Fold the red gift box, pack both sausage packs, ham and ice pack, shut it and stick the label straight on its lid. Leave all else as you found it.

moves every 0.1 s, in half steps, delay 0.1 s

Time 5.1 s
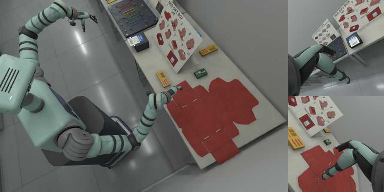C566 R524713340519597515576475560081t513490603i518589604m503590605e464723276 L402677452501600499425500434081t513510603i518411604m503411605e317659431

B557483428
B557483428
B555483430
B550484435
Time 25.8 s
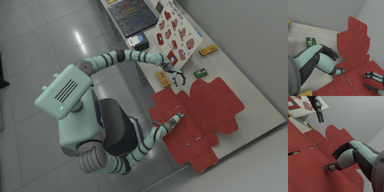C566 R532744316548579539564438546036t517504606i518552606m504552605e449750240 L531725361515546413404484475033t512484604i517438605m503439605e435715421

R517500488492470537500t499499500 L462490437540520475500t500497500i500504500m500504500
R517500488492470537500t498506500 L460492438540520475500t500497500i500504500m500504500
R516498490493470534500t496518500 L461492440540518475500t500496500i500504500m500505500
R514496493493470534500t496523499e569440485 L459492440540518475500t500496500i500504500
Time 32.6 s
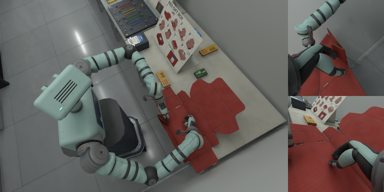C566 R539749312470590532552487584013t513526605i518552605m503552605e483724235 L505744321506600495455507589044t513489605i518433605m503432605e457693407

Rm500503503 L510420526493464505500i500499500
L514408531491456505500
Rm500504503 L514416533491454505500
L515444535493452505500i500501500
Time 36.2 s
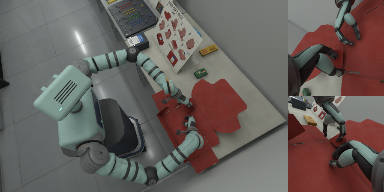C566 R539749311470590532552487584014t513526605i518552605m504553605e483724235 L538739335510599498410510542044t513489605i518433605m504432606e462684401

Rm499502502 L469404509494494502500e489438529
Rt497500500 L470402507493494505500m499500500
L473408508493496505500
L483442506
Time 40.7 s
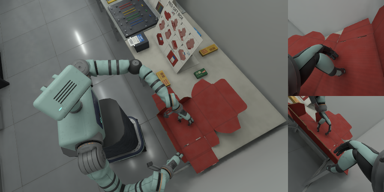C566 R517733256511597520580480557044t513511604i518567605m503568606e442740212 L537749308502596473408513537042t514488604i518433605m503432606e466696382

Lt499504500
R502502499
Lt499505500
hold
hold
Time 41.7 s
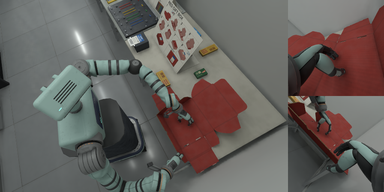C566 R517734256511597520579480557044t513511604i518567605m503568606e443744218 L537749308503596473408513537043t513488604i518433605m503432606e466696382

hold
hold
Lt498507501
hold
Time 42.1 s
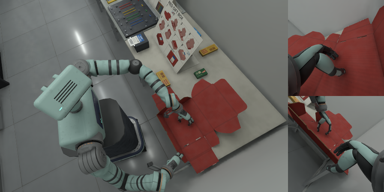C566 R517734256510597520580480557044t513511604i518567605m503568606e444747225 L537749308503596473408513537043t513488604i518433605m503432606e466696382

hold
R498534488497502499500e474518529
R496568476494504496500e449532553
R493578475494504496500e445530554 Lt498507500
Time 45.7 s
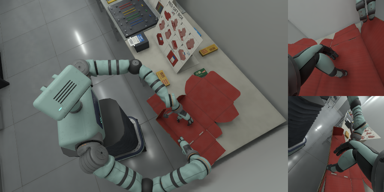C566 R529734271498600508469491595044t513511605i518567605m504568605e479721221 L537749307502596473408512537049t515494604i518433605m503432606e466695382

Lt493485499
Lt493484499
Lt493483499
Re500510513 Lt493482498
Re500522530 Lt493482498
Re500524536 Lt493485498
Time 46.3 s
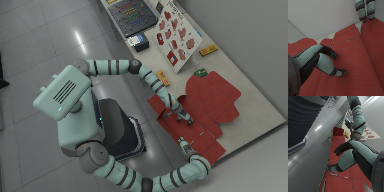C566 R529734271498600509469491595044t513511604i518568605m504568605e479722223 L537749307502596473408512537045t514490605i518433605m503432606e466695382

Re500522536
Re500514530 Lt495496499
Lt496500500
Lt496502501
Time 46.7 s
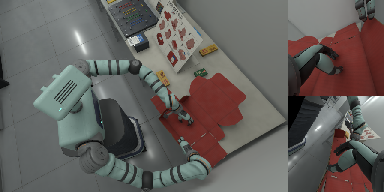C566 R529734271498600509469491594044t513511604i518568605m504568605e479726230 L537749307503596473408513537033t511478603i518433605m503432606e466696382

Lt496504501
Lt496506501
Lt497508502
R508474499501510502500 Lt497509502
R517436494501524504500e519458465 Lt497511502
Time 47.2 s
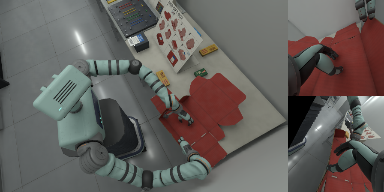C566 R529733271498600509470491595044t513511604i518568605m504568605e480725230 L537749307503596473408513537035t511480603i518433605m503432606e466696382

R517436494499522504500e517454460 Lt497512501
R508468497501512502500 Lt497514501
Lt498516501
Lt498517501
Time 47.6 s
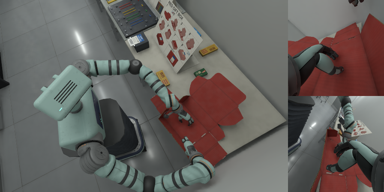C566 R532724270497600509482490598044t513511604i518568605m504568605e482719224 L537749307503596473408513537036t511481604i518433605m503432606e466696382

Lt498518500
Lt498519500
Lt498521500
R497496503 Lt498521500
Lt499522500
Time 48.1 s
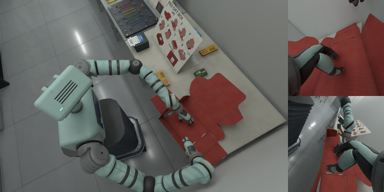C566 R532724270497599510482490598044t513511604i518568605m504568605e482719224 L538749307503596473408513537037t512482604i518433605m503432606e466696382

Lt499523499
Lt499524499
Lt499524499
Lt499523499
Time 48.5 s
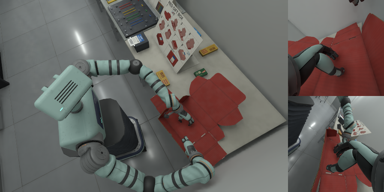C566 R531724270497599510482490598044t513511604i518568605m504568605e482719224 L538749307503596473408513537040t513485603i518433605m503432606e466696382

Re503508520
R496496501e504518535
Re506518538 Lt499519498
R499498503e506514534 Lt499518498
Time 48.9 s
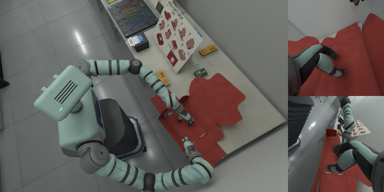C566 R531724270497599510482490598044t513511604i518568605m504568605e482723229 L538749307503596473408513537043t513488603i518433605m503432606e466696382

R501498502e506506523 Lt499517498
Re504502511 Lt498515499
Lt498514499
Lt498512499
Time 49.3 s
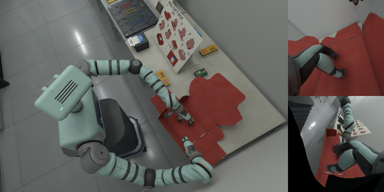C566 R531724270497599510482490598044t513511604i518568605m504568605e482724232 L538749307503596473408513537044t514489602i518433605m503432606e466696382

hold
R501496502
R509478501499514503500
R518462498499532504500e511482496
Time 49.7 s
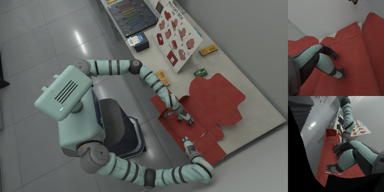C566 R532723270496599509484490598044t513511604i518568605m504568605e482724232 L538749307503596473408513537044t514489600i518433605m503432606e466696382

R523472498498542505500e505490496 Lt498512501
R525492499497546503500e498502501 Lt497512501
R528504500497546503500e494508502
R529506502495546504500e496510508
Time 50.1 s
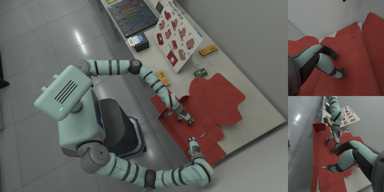C566 R537719269496599509516492598044t513511604i518568605m504568605e483722231 L538749307503596473408513537044t513489601i518433605m503432606e466696382

R527506505494548502500
R527504505496548501500
R529504504496546501500
R530506506494546502500
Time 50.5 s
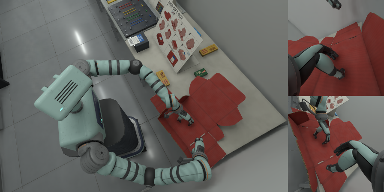C566 R545721270496600507553496585044t513511604i518568605m504568605e483725235 L538749307503596473408513537044t513489601i518433605m503432606e466696382

R528504507495546504500e503508531 Lt497512500
R528504507497544503500
R519502506496528501500
R505500502497510499500
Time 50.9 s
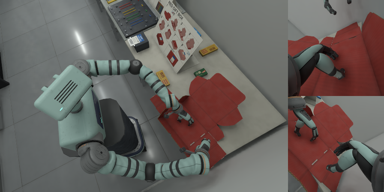C566 R551723271495600506576500565044t513511604i518568605m504568605e483726240 L538749307503596473408513537044t513489600i518433605m503432606e466696382

hold
Lt496512501
R501498504
R536506517498500501500
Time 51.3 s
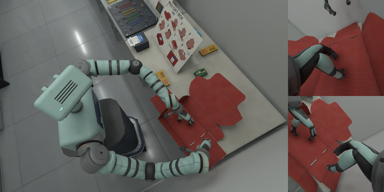C566 R551723271496600506576500565044t513511604i518568605m504568605e483726240 L538749307503596473408513537044t513489601i518433605m503432606e466696382

R575518530499502503500
R594522536
R597524537498502501500
R597522537
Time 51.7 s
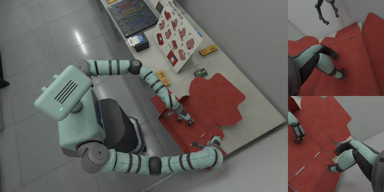C566 R567727277493600505577502564044t513511604i518568605m504568605e490719247 L538749307503596473408513537044t513489601i518433605m503432606e466696382

R594522536497502499500
R577524529
R550526520
R525516510497502497500
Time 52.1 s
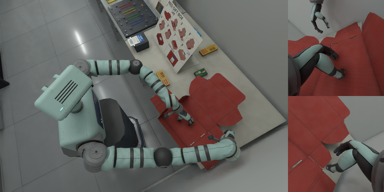C566 R586733283492600504577504563044t513511604i518568605m504568605e500697256 L538749307503596473408513537044t513489601i518433605m503432606e466696382

R505504502
hold
hold
hold
R494496502
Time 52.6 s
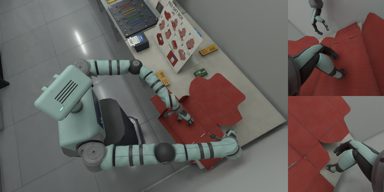C566 R588735284493600503578504563044t513511604i518568605m504568605e502684261 L538749307503596473408513537044t513489601i518433605m503432606e466696382

Rt500501500m500499500
R501500496502504493500t500507500i500494500m500494500
R503504484505514485500t500512500i500488500m500488500 L497508503
R503510478506520481500t500512500i500488500m500488500
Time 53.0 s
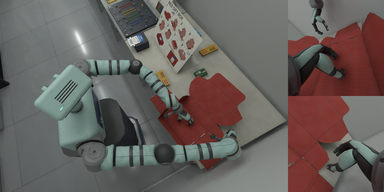C566 R589735283496600504580500561037t513515605i518564605m504564605e502688259 L538749307503596473408513537044t513489601i518433605m503432606e466696382

R505512473507524478500t500501500i500499500m500499500 L497506503
R510514469509528473500t501510497i500494498m500496498 L495504504
R509522473507524474500t500502500i500497500m500496500
R504532482506518481500t500503500 L495504504
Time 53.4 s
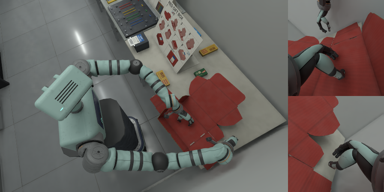C566 R592739276515598509588483544018t513525604i518555604m504556605e495709251 L538749307503596473408513537046t513491601i518433605m503432606e466696382

R501538491503510490500m500500501
R499542498501504496500t501512496i500492497m500496498 Lt497509500
R498536501t500501500i500499500m500499500
R496526499t500505499i500496499m500497499
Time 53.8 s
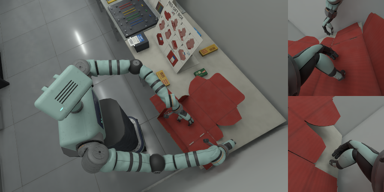C566 R593748275522597510589476538008t513530603i518550604m504552604e491716250 L537749307503596473408513537048t512493601i518433605m503432606e466696382

R491512493500502500500t501511497i500493498m500495499 Lt498507500
R484504487500506500500t500500501i500500501m500499500 Lt498506500
R480498482500508500500t499491503i500505502m500503501
R478498480500510500500t499490503 Lt498505500
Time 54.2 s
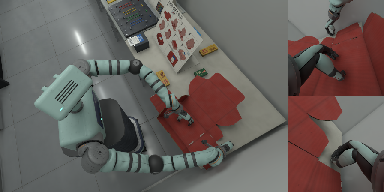C566 R591750272523597509590476535001t514535602i518548604m504549604e489719248 L537749307503596473408513537049t512494601i518433605m503432606e466696382

R477500479500510500500t499490502 Lt498504501
R477502479500508500500t498490502
R479502478498508501500t498489502 Lt498503501
R479502478498510501500t498489502 Lt498502500
